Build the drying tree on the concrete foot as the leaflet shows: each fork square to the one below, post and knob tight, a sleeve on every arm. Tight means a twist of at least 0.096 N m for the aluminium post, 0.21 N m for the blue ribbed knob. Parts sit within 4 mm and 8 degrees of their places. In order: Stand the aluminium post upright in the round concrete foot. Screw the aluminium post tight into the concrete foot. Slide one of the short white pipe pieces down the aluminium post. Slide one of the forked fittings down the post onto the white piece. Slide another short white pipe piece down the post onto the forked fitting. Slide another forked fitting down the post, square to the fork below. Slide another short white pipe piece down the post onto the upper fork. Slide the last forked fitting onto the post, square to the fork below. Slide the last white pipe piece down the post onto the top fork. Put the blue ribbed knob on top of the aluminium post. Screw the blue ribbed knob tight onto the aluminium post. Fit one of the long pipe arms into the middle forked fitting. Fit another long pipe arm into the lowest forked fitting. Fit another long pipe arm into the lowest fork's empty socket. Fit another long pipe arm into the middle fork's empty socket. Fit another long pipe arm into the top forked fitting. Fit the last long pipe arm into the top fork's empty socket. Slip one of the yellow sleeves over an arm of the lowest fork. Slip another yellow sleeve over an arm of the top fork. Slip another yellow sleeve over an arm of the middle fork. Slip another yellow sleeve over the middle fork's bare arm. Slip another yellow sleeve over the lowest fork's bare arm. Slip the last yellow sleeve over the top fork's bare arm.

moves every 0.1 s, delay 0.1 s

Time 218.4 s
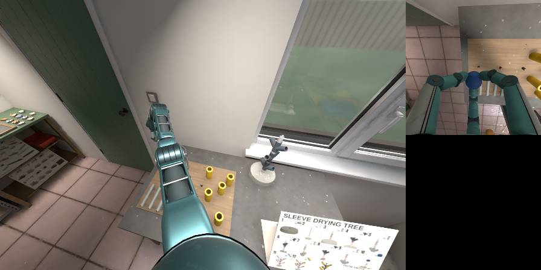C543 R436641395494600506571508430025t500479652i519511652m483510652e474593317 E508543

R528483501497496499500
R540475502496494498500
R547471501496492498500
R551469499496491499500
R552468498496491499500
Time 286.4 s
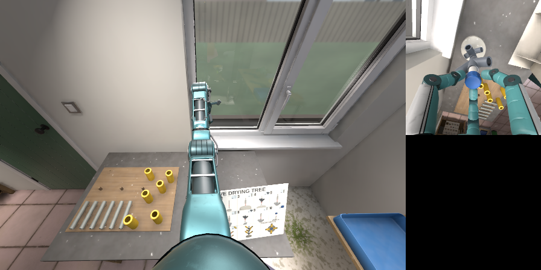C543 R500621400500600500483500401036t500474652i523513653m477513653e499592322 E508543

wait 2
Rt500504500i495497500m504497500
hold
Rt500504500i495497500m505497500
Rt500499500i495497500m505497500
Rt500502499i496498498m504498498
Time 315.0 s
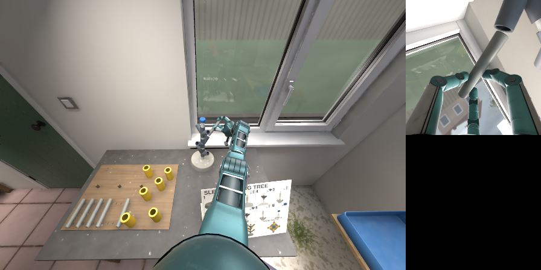C543 R525640421444528578447416492032t500481653i523513652m476514653e527606313 E508543

R496506497501500500500
R499504500502500499500
R498501498504499496500
R495497495507499493500
R493498493507500492500
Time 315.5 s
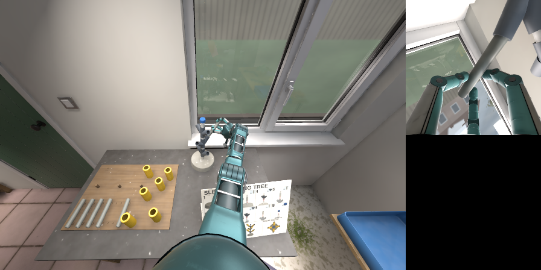C543 R523641420445526579442419486032t500481653i523514652m477514653e524614309 E508543

R492499491507500493500
R491502491506500495500
R492504492504500496500
R494503494
R496503496
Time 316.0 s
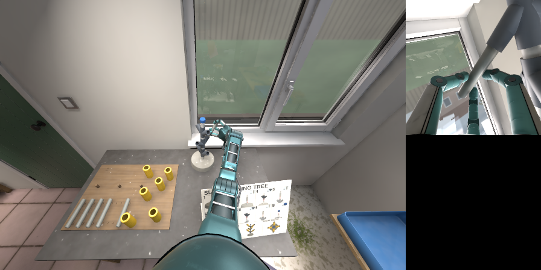C543 R519642416447524582435426480032t500481653i523513652m476514653e520624302 E508543

R498503498
hold
hold
Rt500493498i507504500m493504500
Rt500494498i506503499
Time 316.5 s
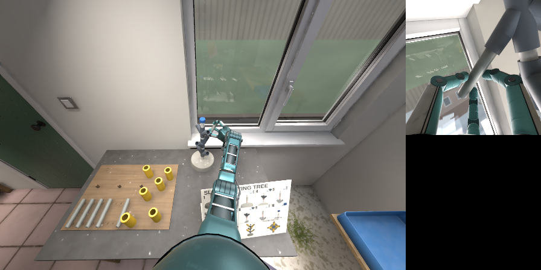C543 R518642415447524582436426480034t500480653i524514652m476514653e519625302 E508543

R499501499t500494498
Rt500490499i506504499m496502500
Rt500490501i503502501m499500500
Ri501501501
Rt500498501m501500499
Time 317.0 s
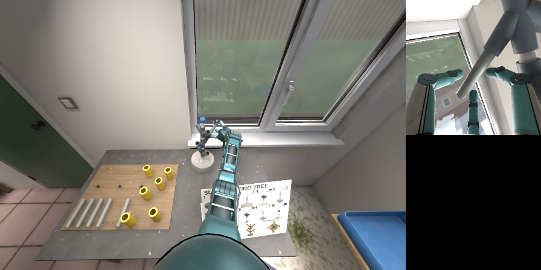C543 R518642415447524581435426480053t500466652i531518652m470517653e519625302 E508543

Rt500500501
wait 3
R503499496
R507497492500501500500
R514494488501503501500
R521489486502506504500
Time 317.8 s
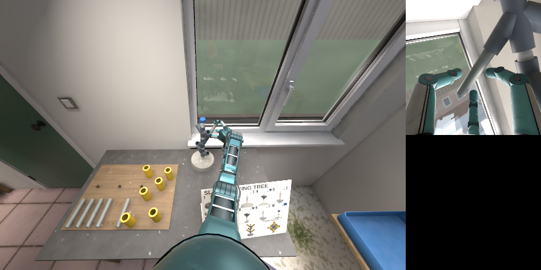C543 R520641413448524582435426480052t500467653i531518652m470517652e520627299 E508543

R525483487502511509500
R525477486502514513500
R513475478501515518500
R498476468499513521500
R480482459496508520500
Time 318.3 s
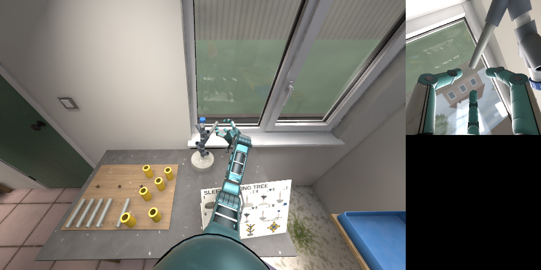C543 R531630403465512593451413492052t500467653i531518652m470517652e520635290 E508543

R465488454494503519500
R455496456492500519500
R450503463490499518500
R446510474488499517500
R443515485486499518500
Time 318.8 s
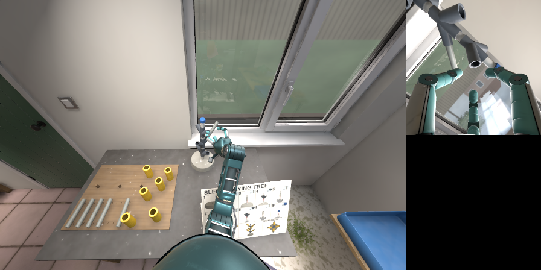C543 R510627381467514593485402509052t500467653i531518652m470517652e512644279 E508543

R442520499484502519500
R444524511482505519500
R448526520480510519500
R452526524478515518500
R457524521477519517500
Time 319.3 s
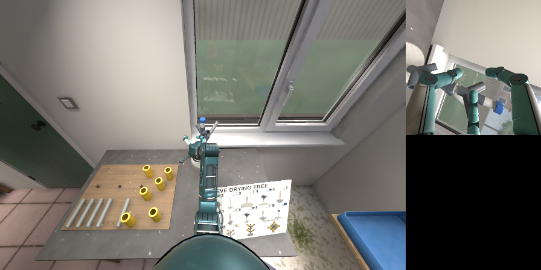C543 R480640384471533590523411540052t500467653i531518652m470517652e500640286 E508543

R463520516476523517500
R471515508476526516500
R477511499476527514500
R479508491477529513500
R479507486478530513500
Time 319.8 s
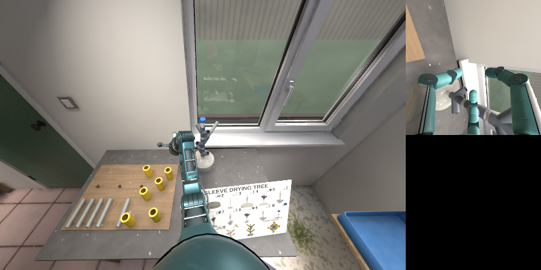C543 R464650389496566575568446550052t500467653i531518652m470517652e489631297 E508543

R475510483479530513500
R469514481480531513500
R465518479481532512500
R463521478482533512500
R464521479483533513500
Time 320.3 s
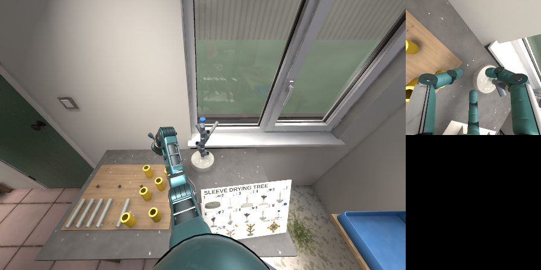C543 R448658377513590541597480513052t500467653i531518652m470517652e478626299 E508543

R468521479484533513500
R474517480485531512500
R478514482487527511500
R484509488490520508500
R491505493494512505500
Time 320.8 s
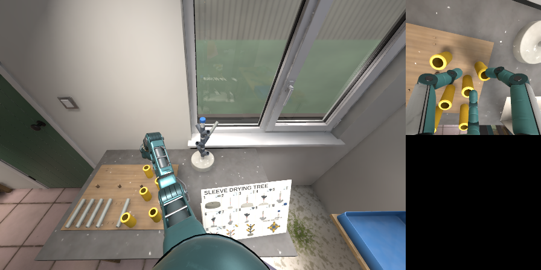C543 R432668366507600507592497461052t500467653i531518652m470517652e473624298 E508543

R496502497497506503500
hold
hold
hold
hold
B497500503
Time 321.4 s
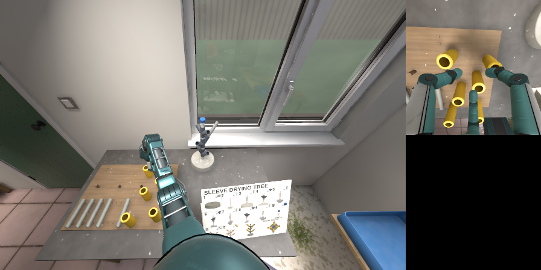C543 R430669365503600503589498454052t500467653i531518652m470517652e473624297 E508543

B489500512
B478499526
R498498496 B467499540
B457498550
B449497559
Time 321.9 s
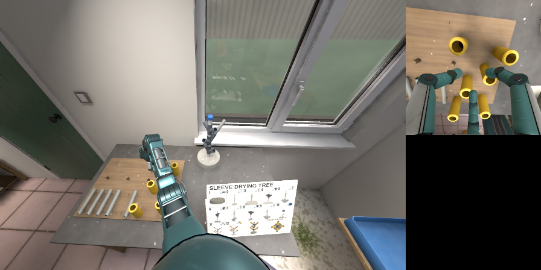C544 R430669364503600502589498454052t500467653i531518652m470517652e471624293 E508543

R499498497 B444497566
B440496570
B437496573
B438496572
B441496568
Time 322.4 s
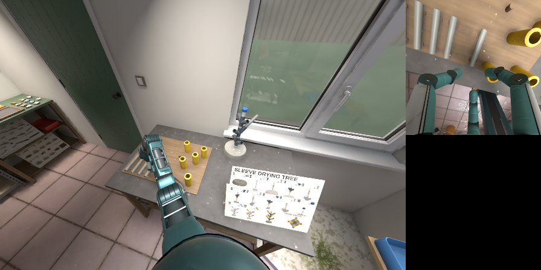C543 R430669364504600503589498454052t500467653i531518652m470517652e470624293 E508543

B446496564
B452497555
R502501502 B462498543
B472499531
R502501503 B483499519
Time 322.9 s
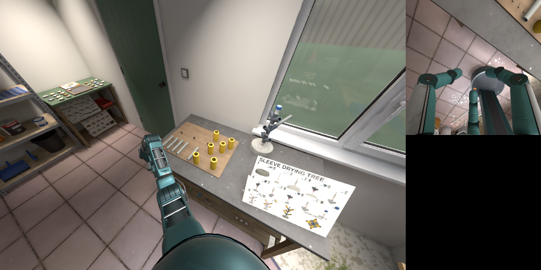C543 R430669365504600503589498454052t500467653i531518652m470517652e472624297 E508543

B494499509
R502502504 B505499511
B516500524
R500501502 B526500543
B535501556
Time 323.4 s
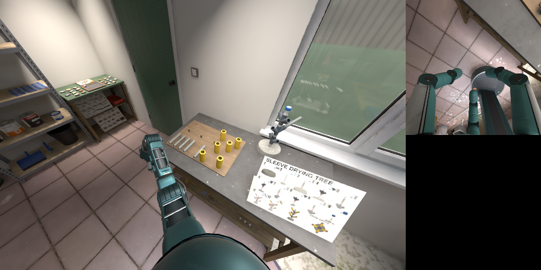C543 R430669365503600503589499454052t500467653i531518652m470517652e471624300 E508543

R498502501 B541502567
B545503573
B546503574
B544503570
B540503564
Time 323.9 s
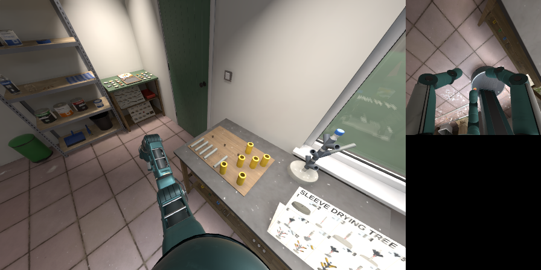C543 R430669364503600503589498454052t500467653i531518652m470517652e471624298 E508543

B535502555
B527502542
B517501528
R501498498 B508501510
R502498498 B506501492
